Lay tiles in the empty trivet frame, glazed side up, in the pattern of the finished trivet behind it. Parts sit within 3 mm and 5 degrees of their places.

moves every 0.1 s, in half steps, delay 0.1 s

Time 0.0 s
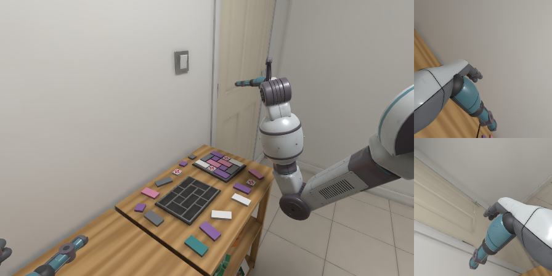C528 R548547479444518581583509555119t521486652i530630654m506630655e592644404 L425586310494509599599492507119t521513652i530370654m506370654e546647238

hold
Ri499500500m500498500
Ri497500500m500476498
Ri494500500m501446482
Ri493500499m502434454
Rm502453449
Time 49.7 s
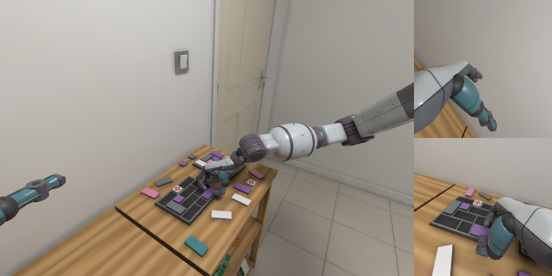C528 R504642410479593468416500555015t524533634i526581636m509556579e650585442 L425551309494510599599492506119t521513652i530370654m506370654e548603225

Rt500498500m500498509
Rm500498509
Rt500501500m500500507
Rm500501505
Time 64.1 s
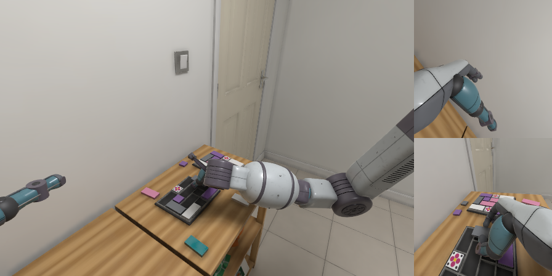C528 R494636423450580533554499584014t525533634i526580636m509555579e618618383 L425551309494510599599492506119t521513652i530370654m506370654e548603225

Rt499501498i501496498
R500500500498500499500t499500499i501497499m500500502
Rm500500503
Rm500499504
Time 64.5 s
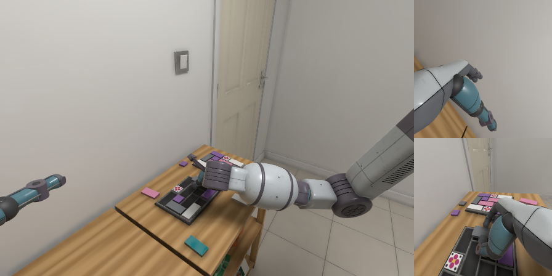C528 R494637423451581533555499583014t524532633i526579636m509555581e617618382 L425551310494510599599492506119t521513652i530370654m506370654e548603225

Rt500501499
hold
hold
R500508500
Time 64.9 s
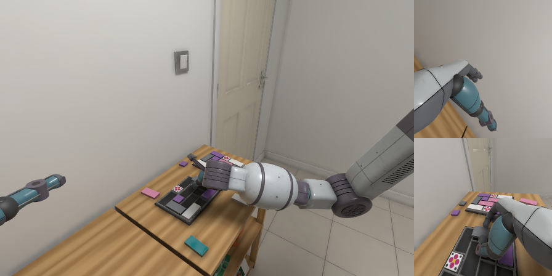C528 R494637423451581533555499583014t524532633i527579636m509554583e617618382 L425551310494510599599492506119t521513652i530370654m506370654e548603225

R499516502
R499520502
R498516499
R500512500
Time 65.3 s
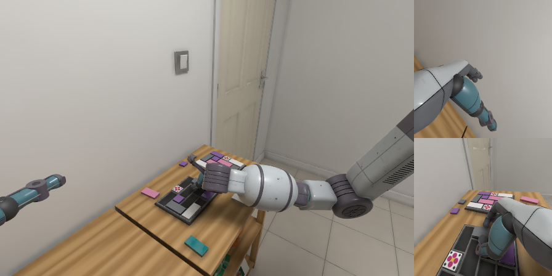C528 R494640423451581533555499583014t524532633i527579636m509554583e618618382 L425551310494510599599492506119t521513652i530370654m506370654e548603225

R500508500
hold
hold
hold
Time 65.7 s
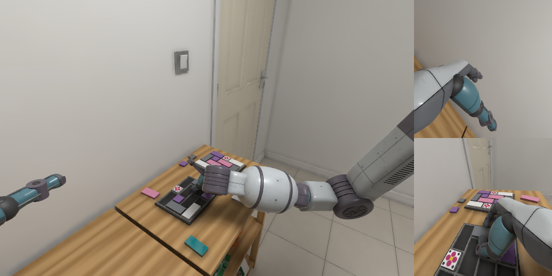C528 R494641423451581533555499583014t524532633i527579636m509554583e618618381 L425551310494510599599492506119t521513652i530370654m506370654e548603225

R500500500i500499500
Rt499500500i500499500
Rt500499500i500501500
hold
Rt500498500i500502500
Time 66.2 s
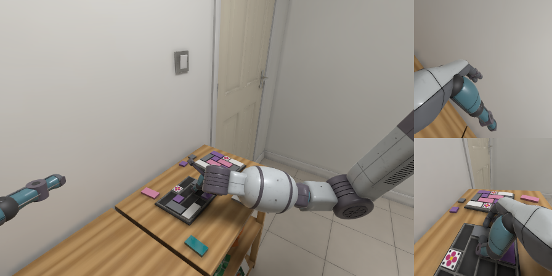C528 R494641423451581533555499583015t524532633i526580636m509554583e618618381 L425551309494510599599492506119t521513652i530370654m506370654e548603225

Rt500497500i499505500m500500504
Rt500499500m500500507
Ri499503499m500500507
Rt500502500m500500505
Rm500500503
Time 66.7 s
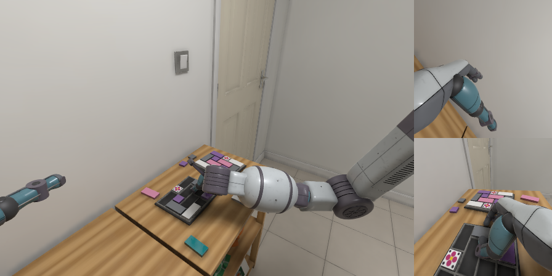C528 R494641423451581533555499583019t524530633i525585635m509554590e618618381 L425551309494510599599492506119t521513652i530370654m506370654e548603225

hold
hold
R500490500t500496500i499504500
R499478502t500495500i499505500
R493468512
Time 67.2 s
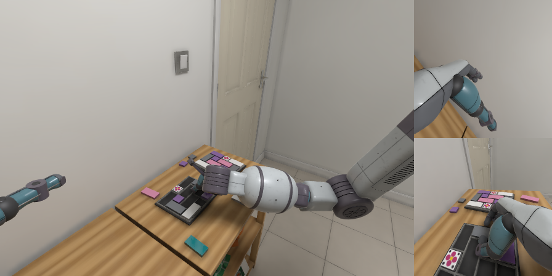C528 R494640423451581533555499583021t524529633i525587635m509554592e617618381 L425551310494510599599492506119t521513652i530370654m506370654e548603225

R485468527500498500500e483492523
R474478548500496500500e478486533
R465494564500496500500e476484537
R457498575500496500500e470480537
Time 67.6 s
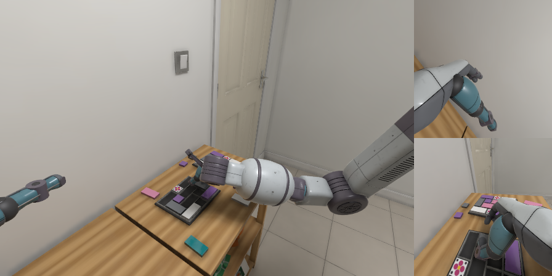C528 R490634430451581533554499584025t524527633i525590635m509554592e613615387 L425551309494510599599492506119t521513652i530370654m506370654e548603225

R456502577500494500500e470478537
R456498580499494502500e469476539
R456500580499494502500e469476539
R456504580502494501500e468474536
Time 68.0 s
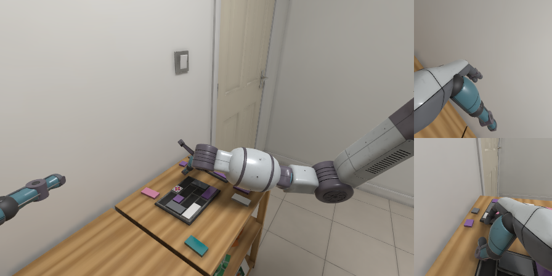C528 R481634445450581531551499586025t524527633i525590635m509554592e607611394 L425551309494510599599492507119t521513652i530370654m506370654e548603225

R459506576502494501500e468472533
R465512564e474478525
R477522545500496500500e483486517
R489518522
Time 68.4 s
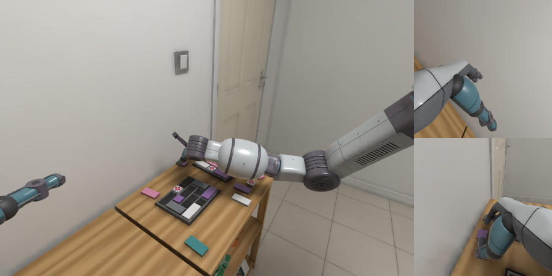C528 R473636462449581529548499587025t524527633i525590635m509554592e600606401 L425551310494510599599492507119t521513652i530370654m506370654e548603225

R495502506
hold
hold
hold
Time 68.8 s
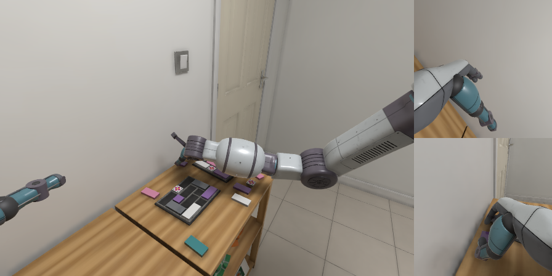C528 R471638464448581529547499588025t524527633i525590635m509554592e599605402 L425551309494510599599492506119t521513652i530370654m506370654e548603225

hold
R500518500t500502500i500498500
R500532500t501505500i501495500
R500532500
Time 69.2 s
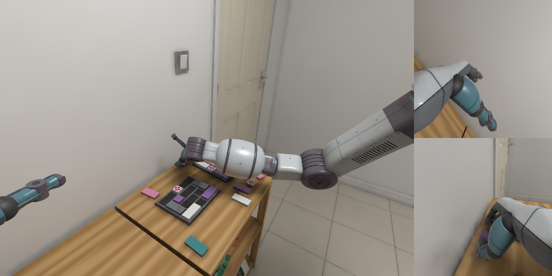C528 R472642464449581529547499588022t524528633i525588635m509554592e599605401 L425551309494510599599492506119t521513652i530370654m506370654e548603225

R500518500i500495500
R500510500t500502500i500495500
Ri501495500
Rt500502500i501495500
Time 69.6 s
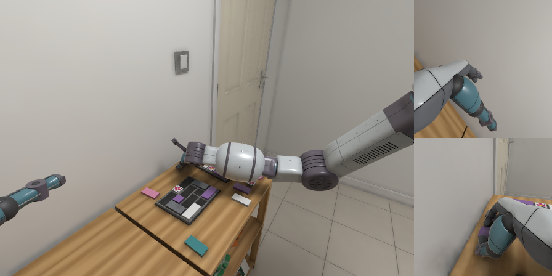C528 R471644465448581529547499588015t524532633i526581635m509554592e599606400 L425551310494510599599492506119t521513652i530370654m506370654e548603225

Rt500503500i501495500
Rt500499500i499500500
Rt500501499i500498499m500500499
R500498500t500504498i500496498m500500496
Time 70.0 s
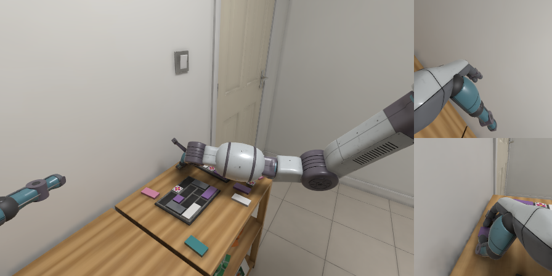C528 R471644465448581529547499588014t525532633i526580635m509554592e599606400 L425551309494510599599492506119t521513652i530370654m506370654e548603225

R500490500t500503499i501497499
R501480498t500504499i501495499m500500496
R506468485t500503499i501496499m500500496
R515460466500502500500t499502499m500500496e512508497
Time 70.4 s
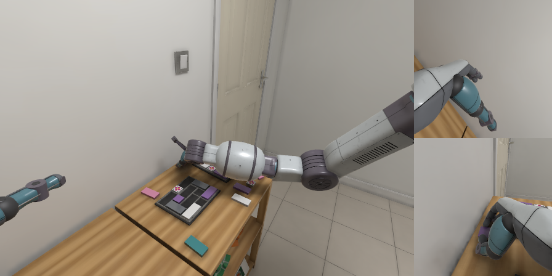C528 R472640463448581529547499588013t525533634i526580636m509554587e600606400 L425551310494510599599492506119t521513652i530370654m506370654e548603225

R524464441500504500500m500500497e521516485
R534476421500504500500t500503499i500496498m500501497e527522470
R538484404500506500500t500503498m500501497e531528458
R541486401500506500500t501504498i501495497m500500497e529528454
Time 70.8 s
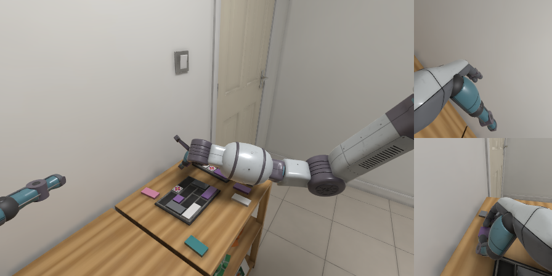C528 R477634450449580530549499587014t524533634i526580636m509555583e604609397 L425551310494510599599492506119t521513652i530370654m506370654e548603225

R543494398500506500500i501494497m500500497e528528451
R541500396t500505498i501493497e528524451
R542504399500504497500m500501498e526522447
R541510401500506497500e524520448
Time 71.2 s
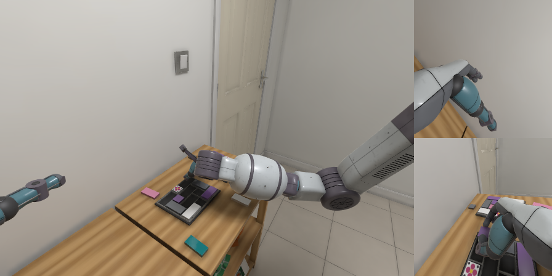C528 R486633428449580532552499585014t525533634i526580636m509555580e611615387 L425551310494510599599492506119t521513652i530370654m506370654e548603225

R533516418500506500500
R524522441500504500500
R511516471
R504508491t500503498i501495498
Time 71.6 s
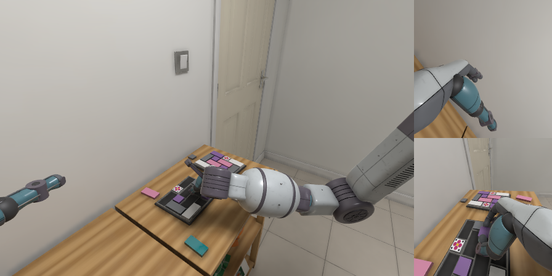C528 R492636412450580533555499584014t524533634i526580636m509556579e615618377 L425551309494510599599492506119t521513652i530370654m506370654e548603225

R500502500t500502499i501497499m500500501
Rm500499503
hold
Rm500499503
